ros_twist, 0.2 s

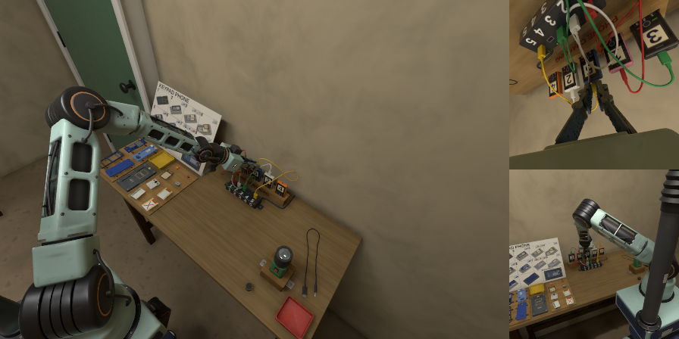R 696 85 140, 72 -28 -63, 37 93 0, 11. Base. Camera 111 -299 867, 57 37 -73, 60 -79 7

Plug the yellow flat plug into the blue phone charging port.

twist: {linear: {x: 0.000, y: 0.000, z: 0.000}, angular: {x: 0.00, y: 0.00, z: 0.00}}
gripper: {position: 0.000}
cmd_vel: {linear: {x: 0.000, y: 0.000}, angular: {z: 0.00}}
